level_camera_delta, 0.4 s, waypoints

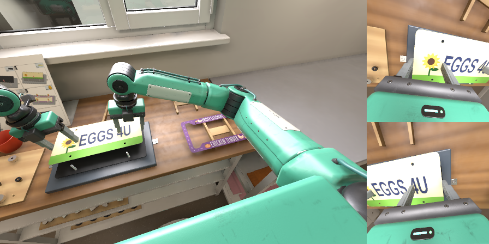R -201 438 362, -14 99 -4, 95 15 28, 74. L -422 439 293, 16 99 6, 94 -17 29, 74. Base. Head -16 48. Camera 521, 0 75 67, 100 0 0

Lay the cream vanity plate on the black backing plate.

R506501473500501503498 L514502478501501499498 E500500
